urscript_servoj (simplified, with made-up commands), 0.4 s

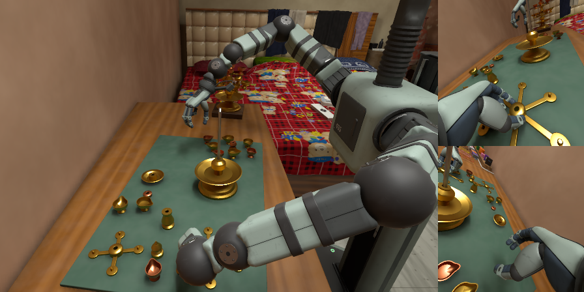R joints 136 39 35 98 22 -18 -49, 562 -179 138, -6 14 -99, 87 50 2, 41, tips 13 12 104, 20 66 105, 5 66 105, -8 34 55. L joints 113 48 31 74 5 -57 -70, 516 271 27, -38 -32 -87, -64 77 -1, 15, tips 12 -19 104, 13 -57 105, 5 -36 58, -8 -34 52. Torso joints 618. Base. Camera 508 693 547, -2 -87 -50, -100 1 2
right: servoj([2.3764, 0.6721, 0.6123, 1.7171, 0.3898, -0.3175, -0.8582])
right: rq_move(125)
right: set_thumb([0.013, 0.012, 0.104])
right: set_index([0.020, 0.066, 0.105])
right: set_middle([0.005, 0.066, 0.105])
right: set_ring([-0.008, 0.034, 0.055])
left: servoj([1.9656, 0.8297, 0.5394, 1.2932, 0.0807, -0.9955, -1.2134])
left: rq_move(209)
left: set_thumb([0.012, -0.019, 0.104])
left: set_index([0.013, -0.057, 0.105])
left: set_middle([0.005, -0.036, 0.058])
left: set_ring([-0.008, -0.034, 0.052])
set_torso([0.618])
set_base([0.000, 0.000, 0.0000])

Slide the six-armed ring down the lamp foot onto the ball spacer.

right: servoj([2.3783, 0.6741, 0.6117, 1.7199, 0.3900, -0.3163, -0.8586])
right: set_index([0.020, 0.067, 0.105])
right: set_middle([0.006, 0.067, 0.105])
left: servoj([2.0233, 0.8351, 0.5255, 1.3247, 0.1013, -0.9998, -1.2009])
left: rq_move(253)
left: set_thumb([0.014, -0.039, 0.099])
left: set_index([0.016, -0.038, 0.099])
left: set_middle([0.005, -0.036, 0.054])
left: set_ring([-0.008, -0.034, 0.049])
